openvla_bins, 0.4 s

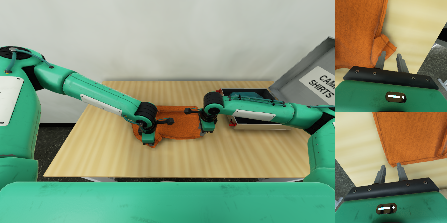R 177 101 590, 1 64 77, 1 -77 64, 32. L -78 143 555, -1 63 77, 0 77 -63, 32. Base. Head 0 50. Camera 583, 0 -64 -77

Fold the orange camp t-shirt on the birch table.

129 147 147 128 128 128 75 128 147 147 128 129 127 75 128 128 128 128 128
